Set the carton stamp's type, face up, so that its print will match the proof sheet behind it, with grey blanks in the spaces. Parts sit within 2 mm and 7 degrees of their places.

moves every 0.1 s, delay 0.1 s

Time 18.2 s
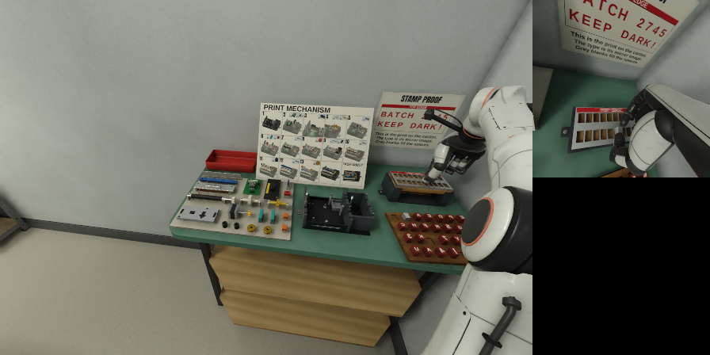C537 R637612391481598490564520574007t525546654i525586656m509563589r485561580l469559572e573551285

hold
R500499499
hold
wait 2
R500502499
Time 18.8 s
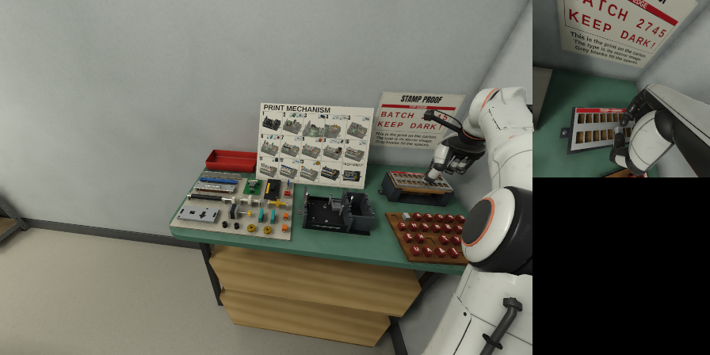C537 R637612391481598491564519574007t525546654i525586656m509563589r485561580l469559572e573550285

R500504499500501501500
R500503499
R500501499
R501500500
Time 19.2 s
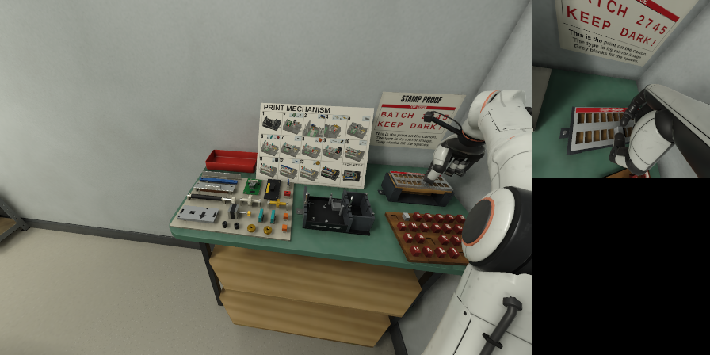C537 R638613391480598491565520574007t525546654i525586656m509563589r485561580l469559572e573551285

hold
R500500500501500498500
R499501499502500496500
R497502498504500493500
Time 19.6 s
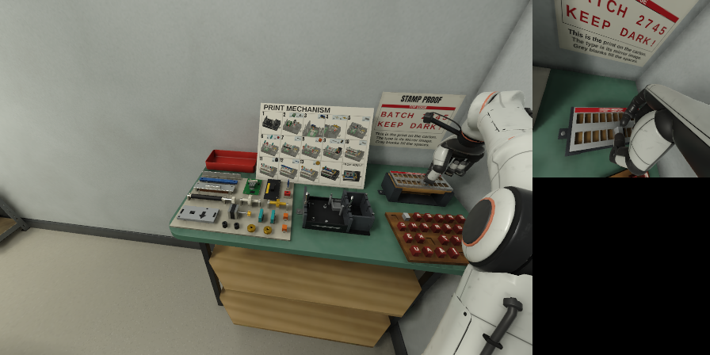C537 R638613391482598492565518574007t525546654i525586656m509563589r485561580l469559572e573550285

R496503498505500491500
R495502498505500490500
R496503498504500491500
R496503498503500494500
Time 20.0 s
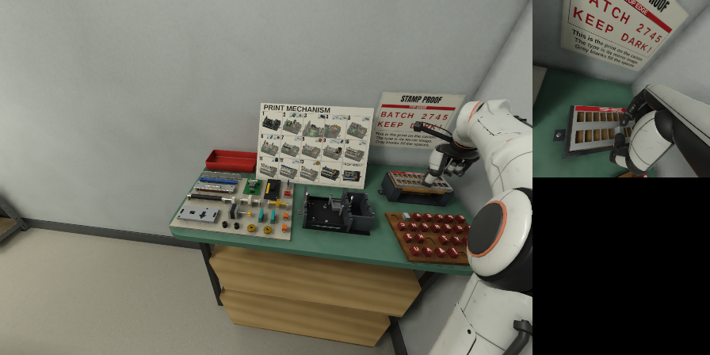C537 R638614391495600498566504575007t524546654i525586656m509563589r485561580l469559572e567546279

hold
hold
hold
R500499499500500500500
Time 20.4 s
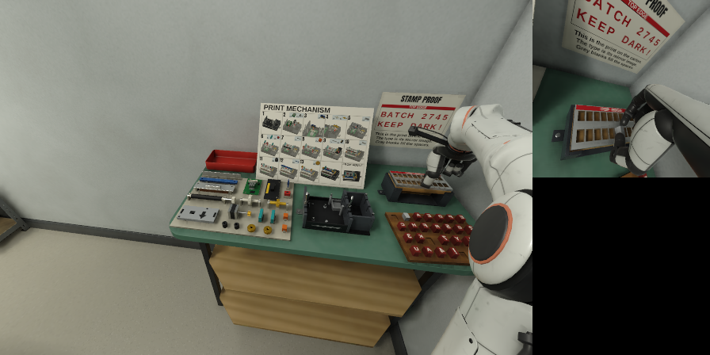C537 R637615391499600500566500575007t524546654i525587656m509563589r485561580l469559572e565544276

hold
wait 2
Rt500503499i500497499
R499500499t500501500i500499500
R498501499t500499500i500501500
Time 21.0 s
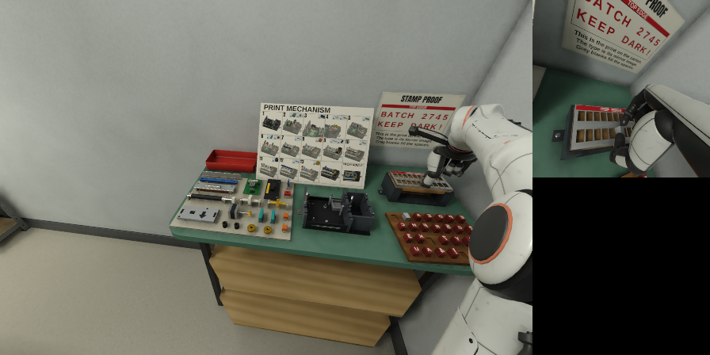C537 R638615391499600500566500575007t524546654i525587656m509563589r485561580l469559572e565544276

Rt500498500i500502500
hold
R500498499r501500500l499500500
R499496498m500499506r501500504l499500503
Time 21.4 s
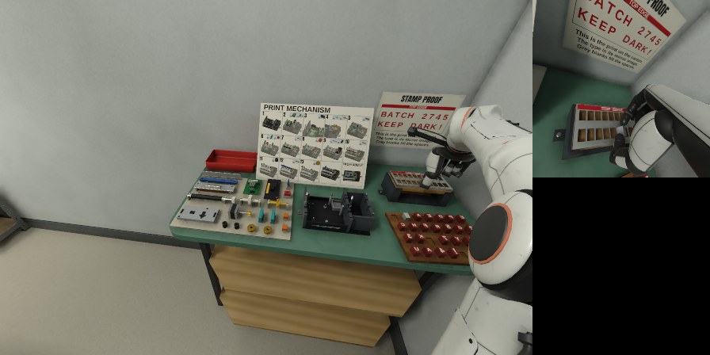C537 R637615391499600500566501575010t524545654i525588657m509563589r485561580l469559572e565544276

R497490496m500499508r501499505l500499505
R491488490499499500500m500500509r500499504
R480494478499498499500m500499507r499499503l502496505
R471504469500497499500m500499506r499499503l502498505
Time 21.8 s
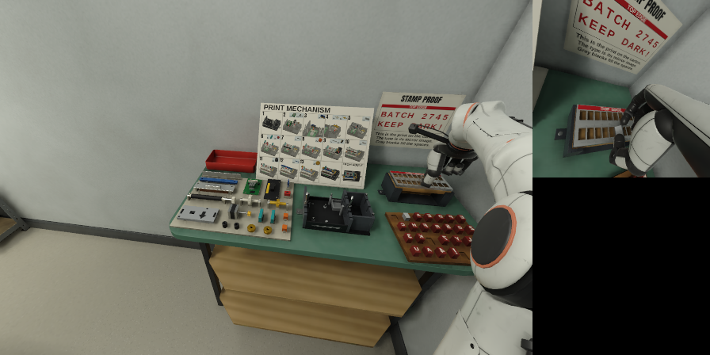C537 R635612389499600500566501575010t524544654i525589657m509562598r487560584l468558577e563543274

R466513464500497500500m500500503l501499505
R467520465500497500500m500500503r500500503
R469524468499497500500r500500503l500500503
R473524472499497501500r500500503
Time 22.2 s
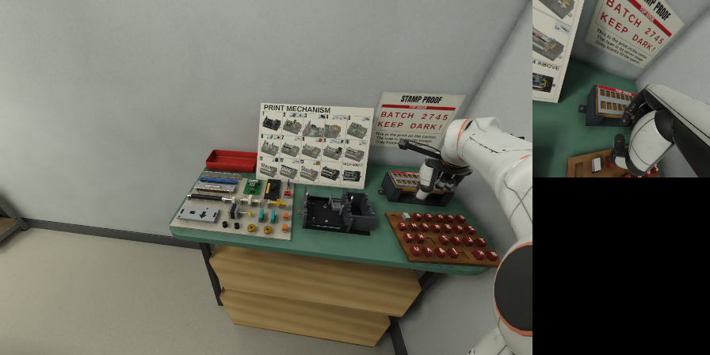C537 R620619374501600501562499578009t524544654i525589657m509561604r486559589l469556583e551537255

R482520481m500501501r500500503
R490515488499499501500r500499502
R496506495r500499502l501500500
hold
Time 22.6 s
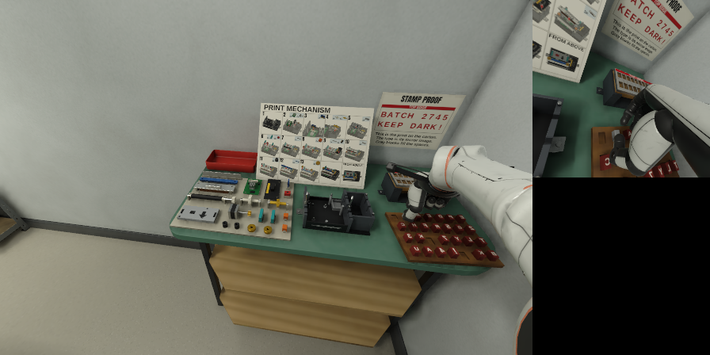C537 R614626367501600500560499580010t524544654i525589657m509562605r486558592l469556585e548536251

R500499500r500499501
hold
hold
hold
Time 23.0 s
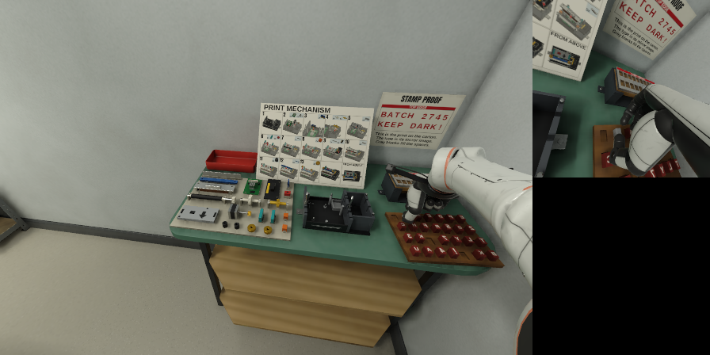C537 R613627366500600500560500580010t524544654i525589657m509562605r486557594l470556585e548536251

hold
R501503499
R501505500
R501506500
R500505499
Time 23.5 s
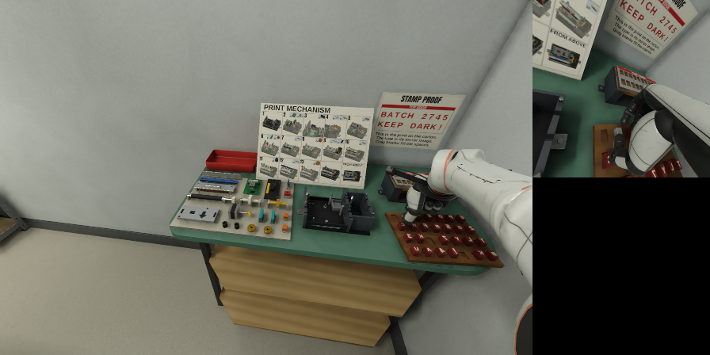C537 R614628367500600499560500580010t524544654i525589657m509562605r486557594l470556585e549536251

R500503499
hold
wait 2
Rt500505500i500495500
hold
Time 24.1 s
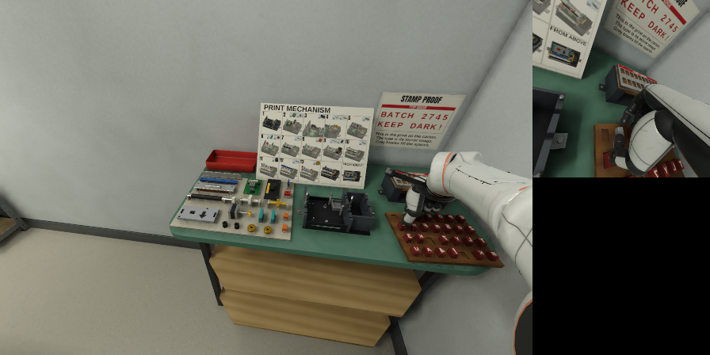C537 R614630367500600499560500580009t524544654i525589657m509562605r486557594l470556585e549536252

Ri500495500
Rt501500499i501498498
Rt501502498i501496497m500500497r500500497l500500497
Rt501504498m500499495r500500496l501500496
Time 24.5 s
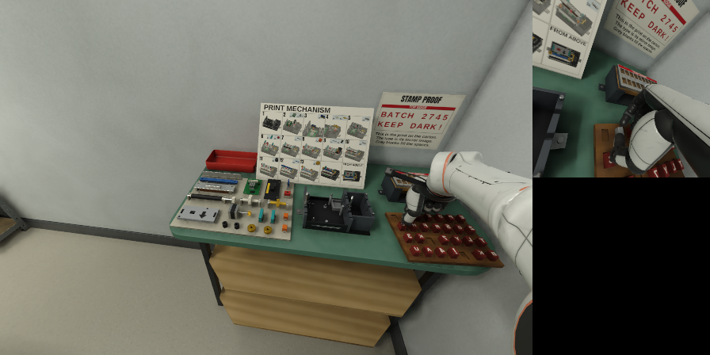C537 R614630367500600500560500580007t525546655i525586656m509562604r486557593l470556584e549536252

R500495500t500505498i500496499m500500495r500500496l501501496
R501487500m500500495r500500496l501501496
R504475505m500500496r500500496
R509463513499501502500m500500496r500501496l501501497
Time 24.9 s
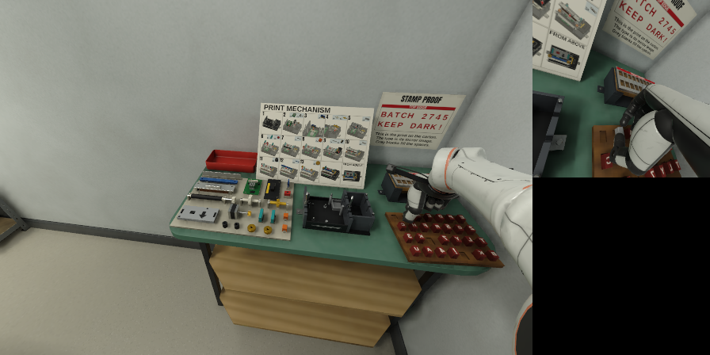C537 R614626367500600500560500580006t524546654i525586657m509562598r486557587l470557579e549536251

R515459524498501504500m500500496r500501496l500501497
R520464533497502505500m500500496r500501496l500501497
R524473538497502506500m500500496r499501496l500501497
R525483539497502506500
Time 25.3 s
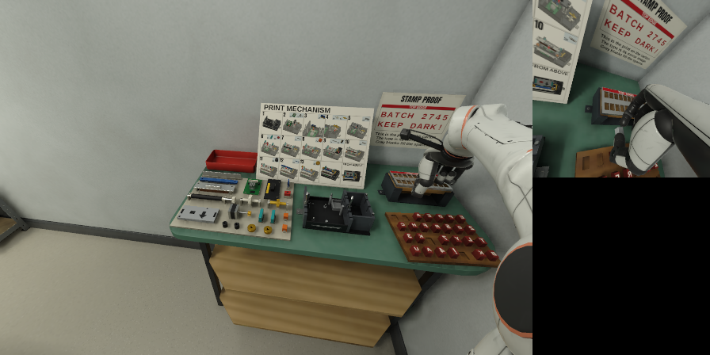C537 R621610378494600496562506578006t524546654i525586657m509562593r486558582l470558575e554538261

R525490539497502506500m500501497r499502498l500501498
R523498538497502506500
R522504536498502506500
R517510527499502504500m500501499r500502499
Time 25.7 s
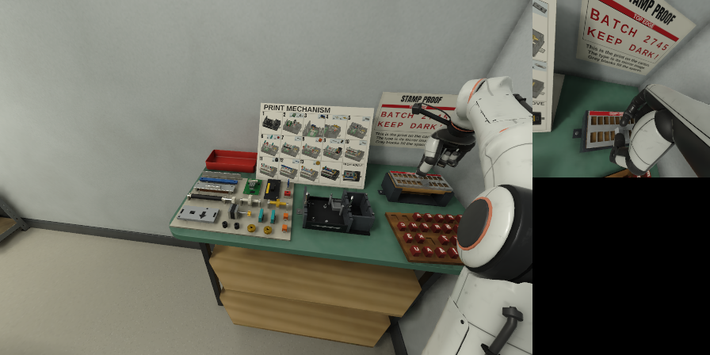C537 R632607397483598491563518575007t524546654i525586657m509563589r485560580l469559573e572552288

R510513514500501502500
R504509505
R502505502
R500502501
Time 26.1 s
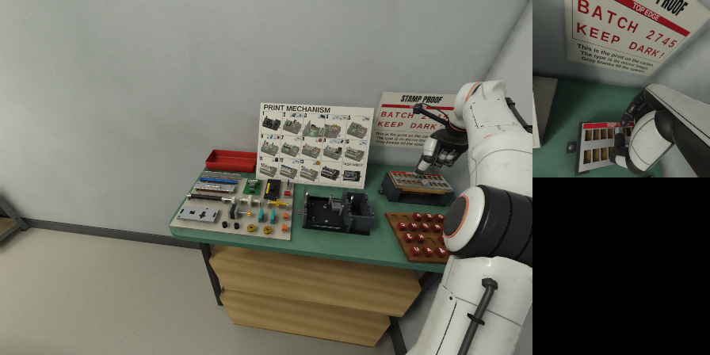C537 R635611401481598490563520575007t524546654i525586657m509564589r486561580l469559572e575556293

R500501500
hold
hold
hold
R500499499501501500500
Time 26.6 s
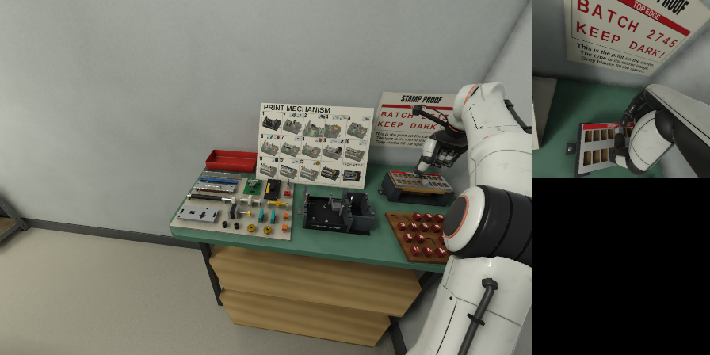C537 R635612401481598491563520575007t524546654i525586657m509564589r486561579l469559572e575556293

R500500499502502500500
R501502499
R501502499501501500500
hold
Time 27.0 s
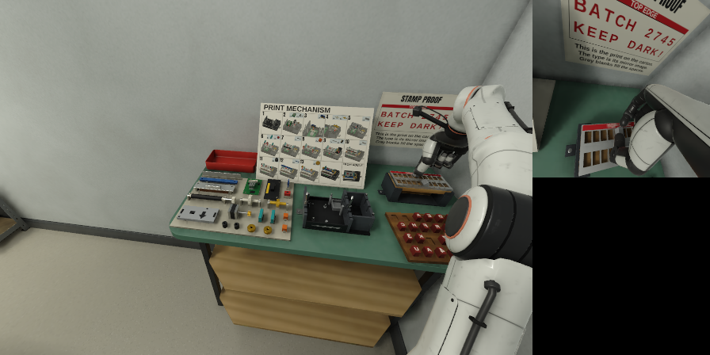C537 R635613402481598493565518574007t524546654i525586657m509564588r486561579l469559572e575555292

R500499500
R501500501500500499500
R500501500501500497500
R499501499502500495500
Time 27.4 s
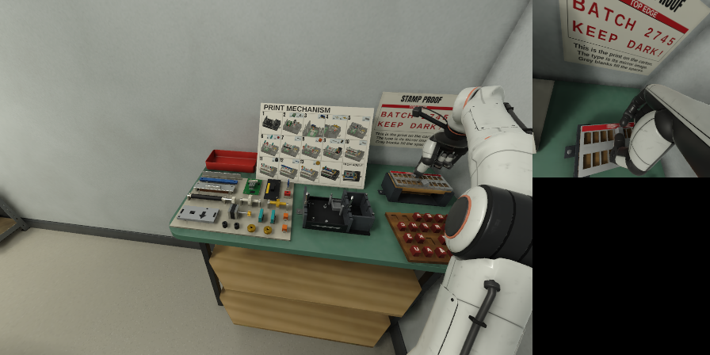C537 R636613402481598493565518574008t524545654i525585657m509564588r486561579l469559572e575556292

R497502498504500493500
R496502498505500491500
R496502497505500489500
R496501498504500490500
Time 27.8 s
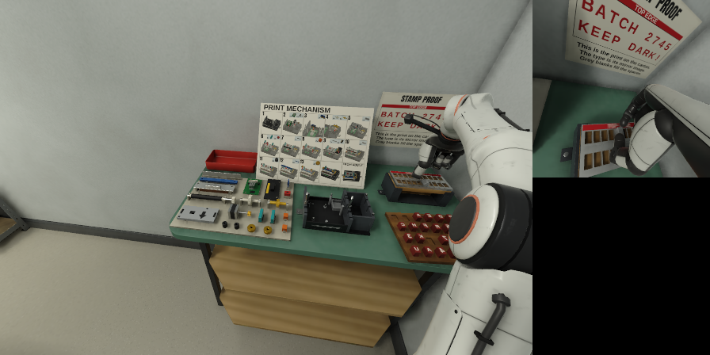C537 R635614402493600499567506574008t524545654i525585657m509564588r486561579l469559572e570550287

R497500498
hold
hold
hold
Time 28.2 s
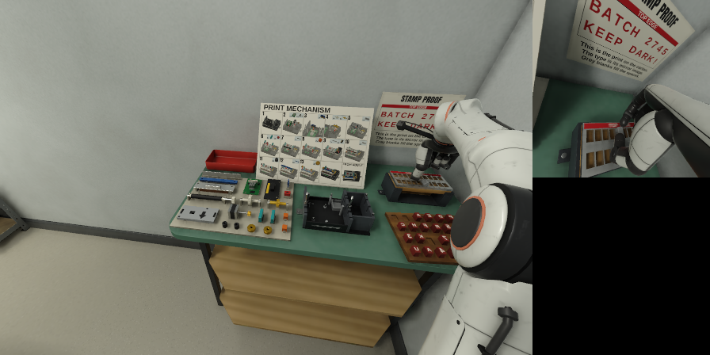C537 R635615401500600501567499574007t524546654i525586657m509564588r486561579l469559572e566547283

Rt501503499i501497499
Rt500501500i500499500
Rt500499500i500501500
Rt500498500i500502500
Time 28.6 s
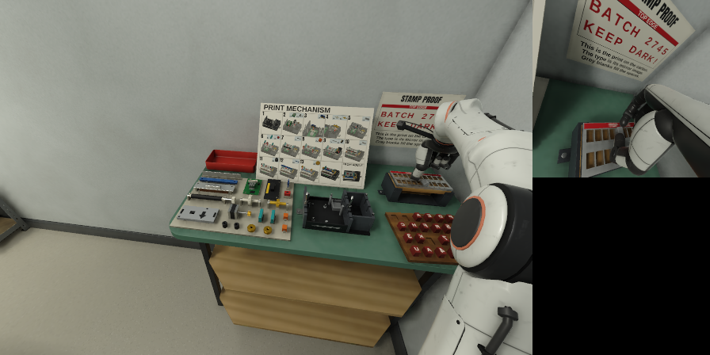C537 R635615401499600501567500574007t524546655i525586657m509564588r486561579l469559572e566547283

Rt500497500i500503500
Rt500499500m500499506r500499502l500499502
Rm500497510r500499505l501497508
Ri500501499m500497511r500498505l500499506
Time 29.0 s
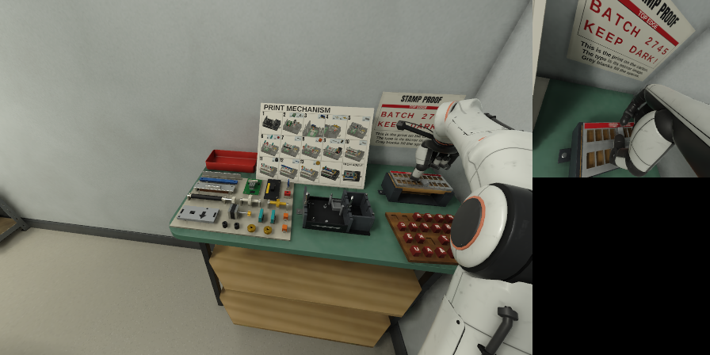C537 R635615401499600501567500574010t524544655i525589657m509562595r486560582l469557576e566547283

R500497499501499500500i500500499m499500509r500497509l500499503
R502491496501495501500m499501506r500498507l501500502
R503487492501490503500r500499507l501500502
R505488490502486505500m500501502r500500503l501500502
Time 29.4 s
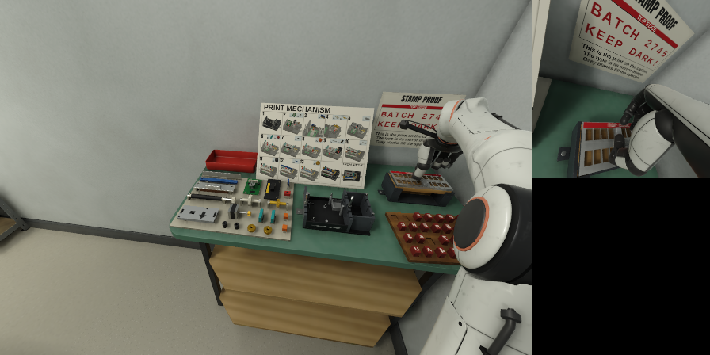C537 R635612401498600502563500578010t524544655i525589656m509561604r486557591l469557580e567547282

R506492489502484506500r500500502l500500502
R506494488503483506500m500500501l500500502
R506496487503482506500l500500502
R506498488503482507500
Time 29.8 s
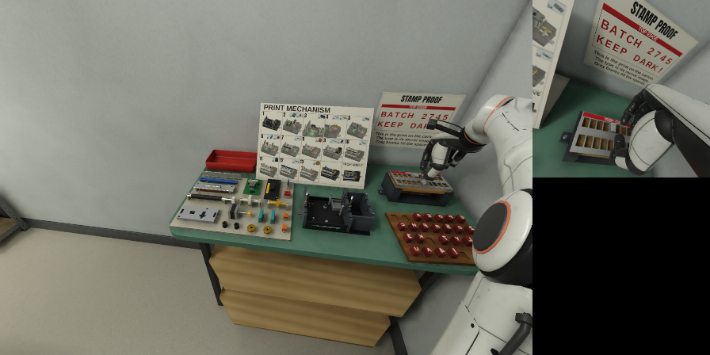C537 R637609396490599503542501591010t524544655i525589656m509562605r486557594l469557583e571547280

R506500489503483507500l501499501
R505504490502486506500l501499501
R503505491502489504500l501499501
R501503495501494503500
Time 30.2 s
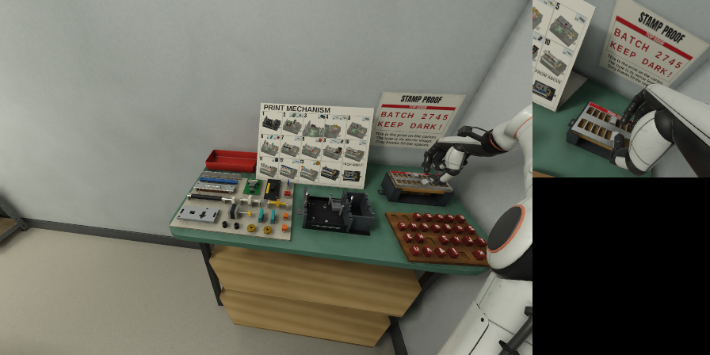C537 R638610392481598503519500598010t524544655i525589656m509562605r486557594l470556584e578551281

hold
hold
hold
hold
R499504499
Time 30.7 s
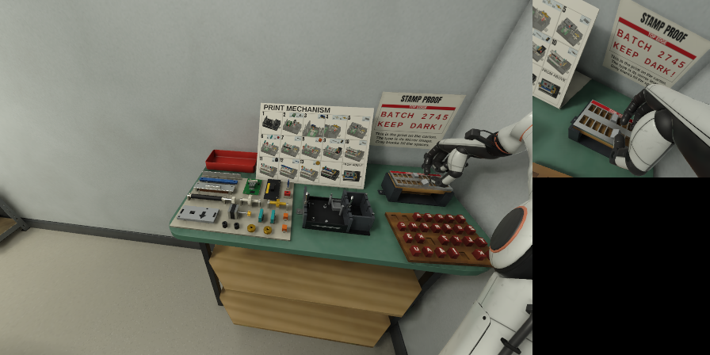C537 R638611391479598503516500599010t524544655i525589656m509562605r486557594l470555584e580552282

R499508499500499500500
R499508499
R499505499
hold
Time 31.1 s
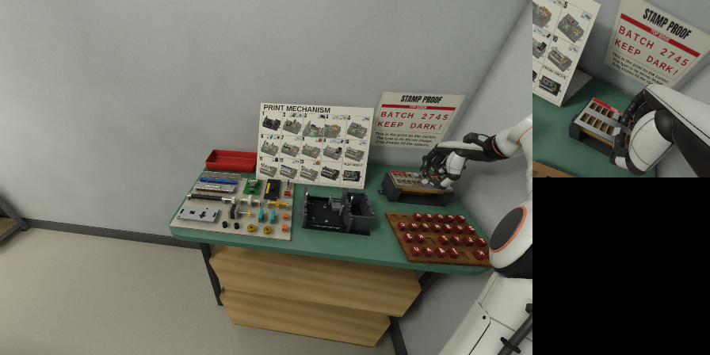C537 R638614391479598503515500599010t524544655i525589656m509562605r486557594l470555584e580552282

hold
R500499499
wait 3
Rt500505500i500495500
hold
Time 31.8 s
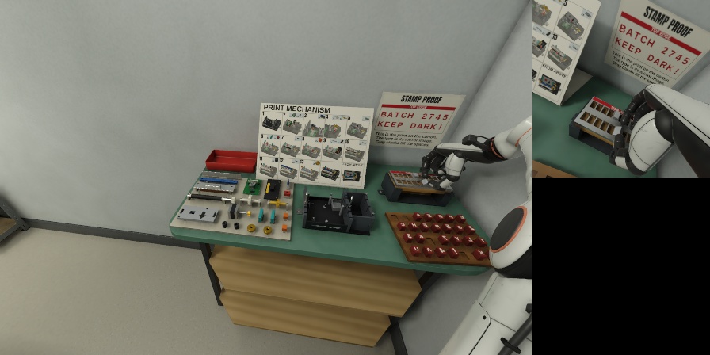C537 R638614391479598503515500599009t524544655i525589656m509562605r486557594l470555584e580552282

Ri500495500
Rt501498500i501495500
Rt501500499i501498499r500500499
Rt501503498i501497498m500500496r500500496l500501497
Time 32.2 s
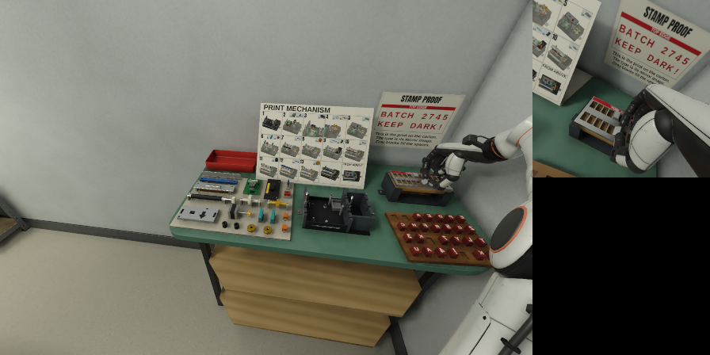C537 R638614391479598503515500599005t524546655i526584657m509561605r486557594l470555584e580552282

R499499499l501500496
R499497499t500504499i500497499m500500495r500500496l501501496
R499495499500500497500t500505499i500496499m500500495r500500496l501501496
R498494499499500493500r500500496
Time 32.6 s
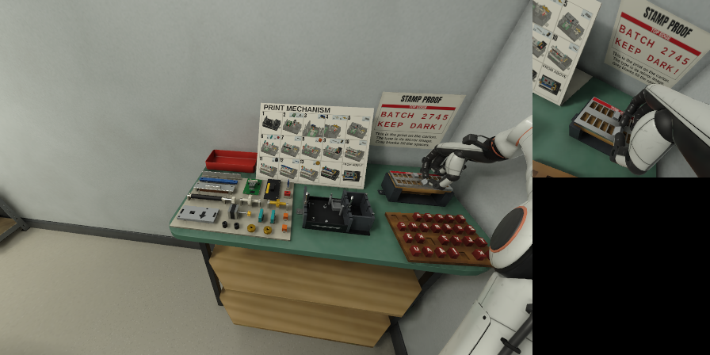C537 R638614391480598503515500599004t524547654i526584657m509562600r486557589l470556580e580552282

R497495500498500489500m500500496r500501496l500501497
R497496500498500485500t501504499i501496498m500500496r500501496l500501497
R496496499499500483500t500502499i500496498m500500496r500501496l500501497
R496496498500501483500i500497499m500501496r499501496l500501497
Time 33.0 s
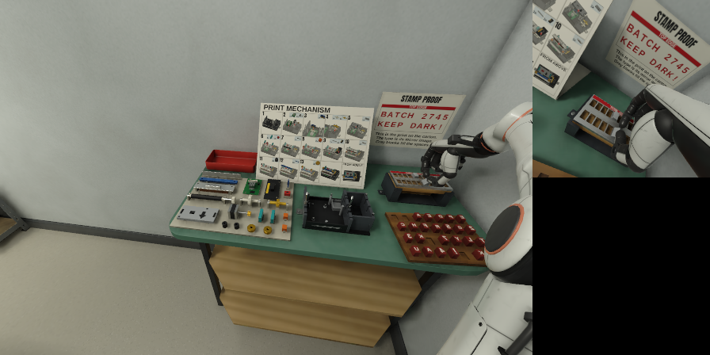C537 R638612391497600500515500599000t525552653i526580655m509562594r486558584l470558575e575549280

R497497499501501489500t500502500i500498500m500501497r499501497
Rt499498502i499503502m500501501r500501501l500500501
R500500499500500499500t500503502i500498502m500499515r500499513l501497511
hold
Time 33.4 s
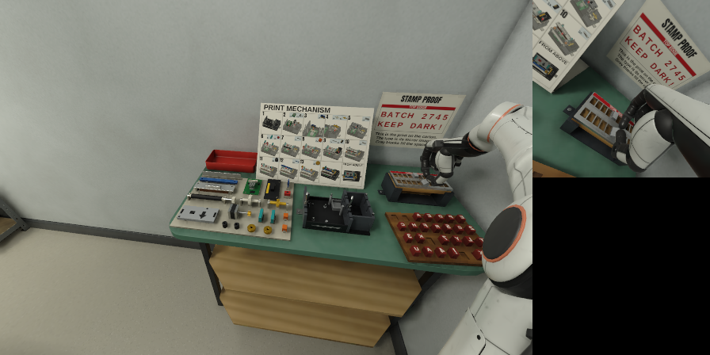C537 R638612391510599501516497599000t524553654i526579656m509562592r486558583l469558575e569545276

Rt500505500i501495500
Rt500499500i500502500r500500502
Rt500492500i499508500
R500498499t500489500i498511500
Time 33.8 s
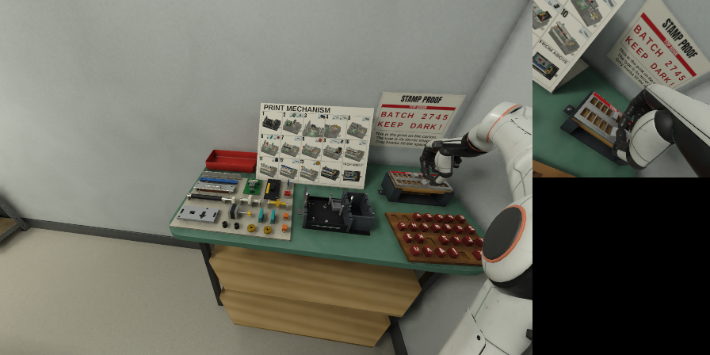C537 R638612391511599501516498599000t525555655i527578657m509561606r486557594l470556584e569545276

R500498499500500502500
R501498499500500506500
R502499499501500511500
R502498499501499514500
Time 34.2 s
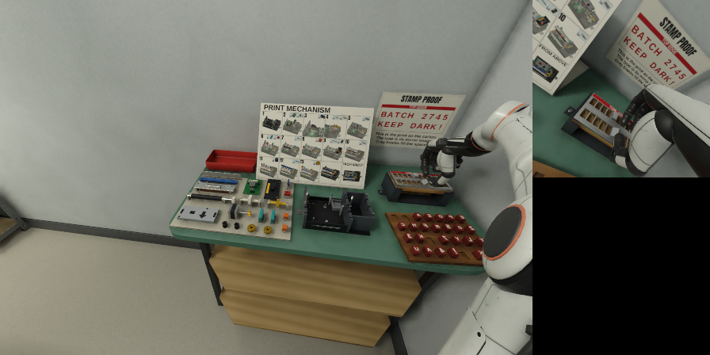C537 R638611391504600501516498599007t525545655i525587657m509561606r486557594l470556584e570546277

R502499499501499516500
R503500499501499517500
R502502498501500512500
R500504499
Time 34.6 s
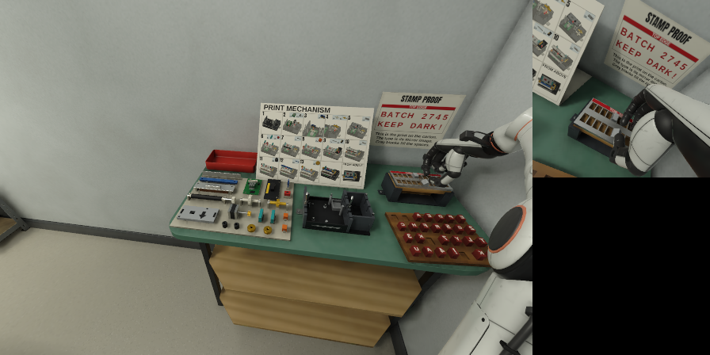C537 R638612391481598503515500599008t525545655i525587657m509561606r486557594l470556584e580552282

R499504499500500501500
R499504499
R500502499
hold
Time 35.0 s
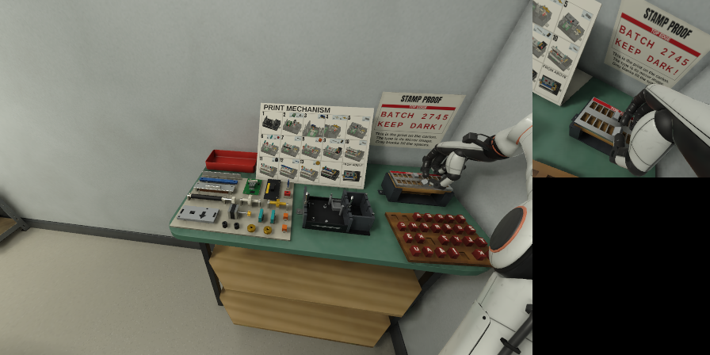C537 R638614391480598503515500599008t525545655i525587657m509561606r486557594l470556584e580552282

R499500500
R499500500
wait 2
Rt500503500i500498500
Rt500507500i501494500
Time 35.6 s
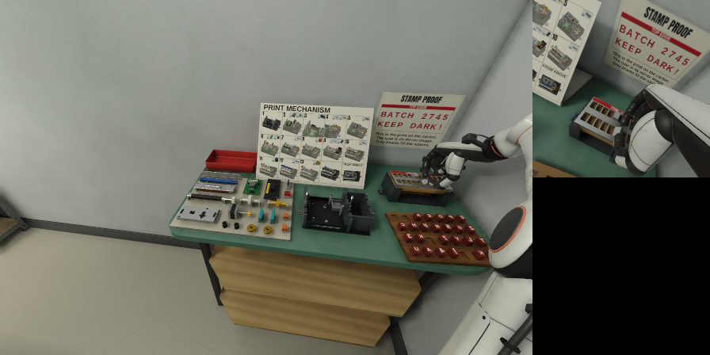C537 R638614391480598503515500599008t525545655i525587657m509561606r486557594l470556584e580552282

hold
Rt500499499i500499499
Rt500502498i500498498m500500499r500500499
Rt501504497i501496497m500500495r500500496l500500496
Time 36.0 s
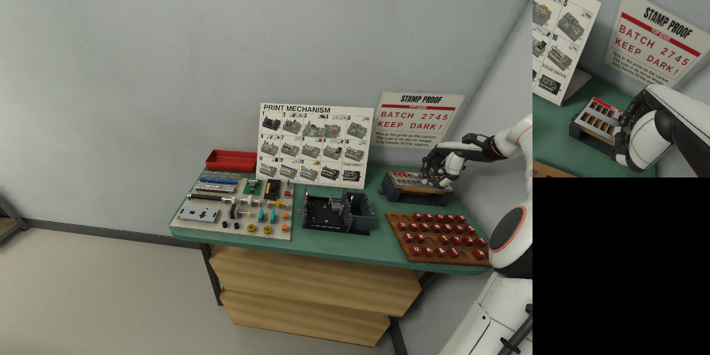C537 R638614391480598503515500599004t524548655i525584657m509561605r486557594l470556584e580552282

Rl501500496
Rt501505498m500500495r500500496l501501496
Rm500500495r500500496l501501496
Rr500500496
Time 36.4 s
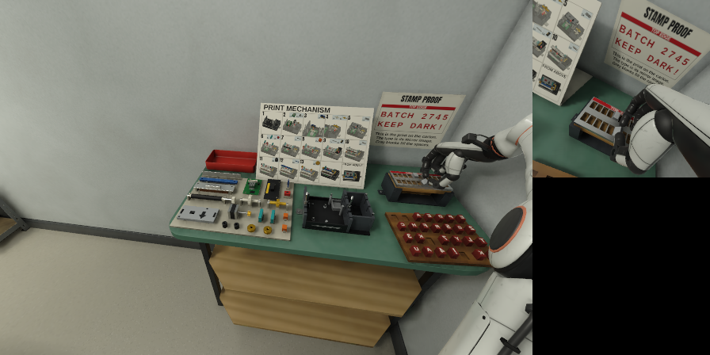C537 R638614391480598503515500599003t524548654i526584656m509561600r486557589l470556580e580552282

Ri500496499m500500496r500501496l500501497
Rt500503499i500498499m500500496r500501496l500501497
Rm500501497r499502498
Ri500498499m500501500l500500501
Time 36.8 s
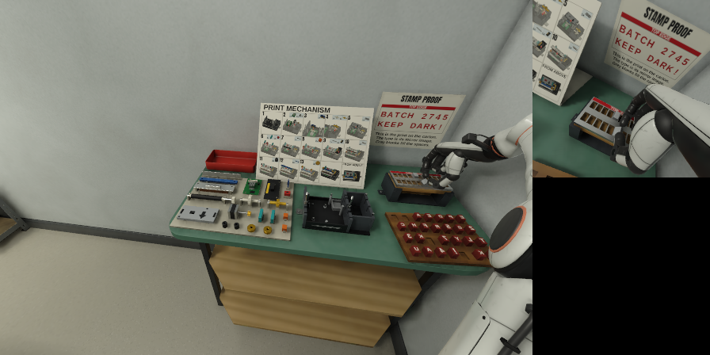C537 R638614391480598503515500599004t524548655i525584657m509562594r486558584l470558576e580552282

R499498499m500501502r500501501
Rm500500503r500500502
R500497499
R500497499
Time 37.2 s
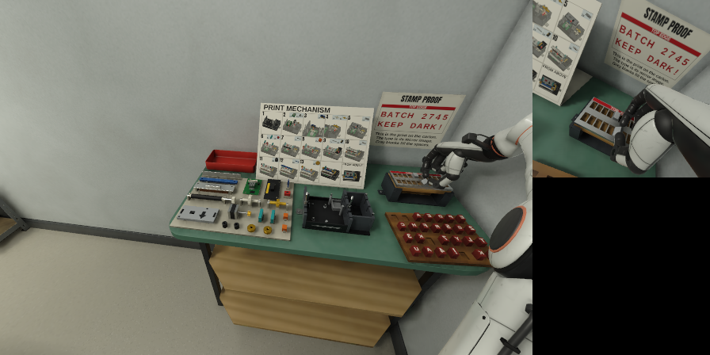C537 R638614391480598503515500599004t524548655i525585657m509563595r486559585l469558576e580552282

R500497499
R499497499l501499501
hold
hold
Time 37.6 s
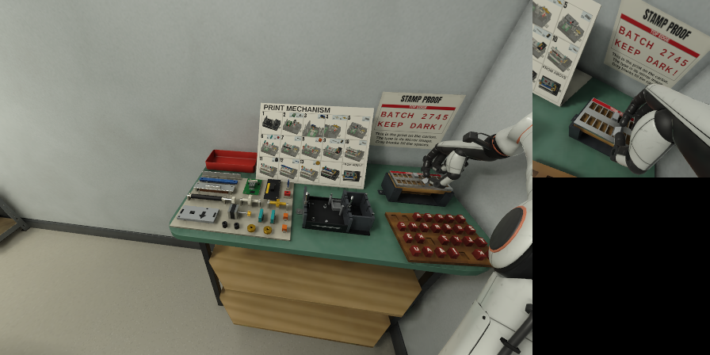C537 R638613391480598503515500599004t524548655i525585657m509562596r486559585l469557577e580552282

hold
R498498499500500496500
R497498500499500491500
R496498500498500487500
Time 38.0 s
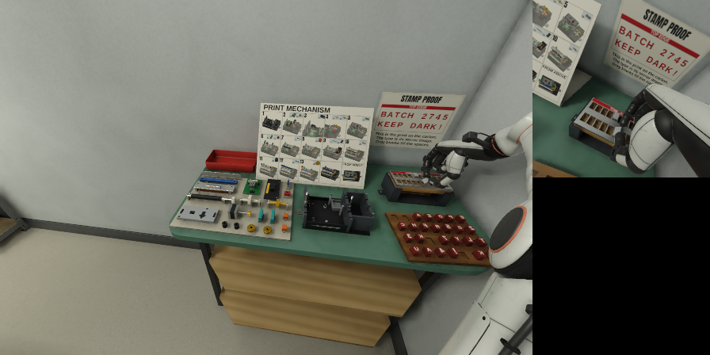C537 R638612391484599502515500599004t524548655i525585657m509562596r486559586l470557578e577550281

R495498500498501484500
R495498500498500482500
R495498499498500482500t501503499i500497499m500500499r500500499l500501499
R495499499498500483500m500500498r500501498
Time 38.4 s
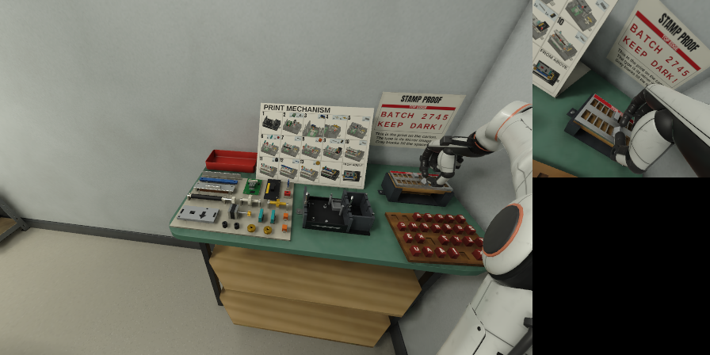C537 R638612391504600499516500599003t524549654i525584657m509562596r486559586l470557578e571547278

R495499499498500485500i501496499m500501497r500501497l500501498
R496500500499499489500t501504498m500501497r500501497l500501497
R497500500499499493500m500501497r500501497
R499500499t501505498i501496498m500501497r499501497l500501498
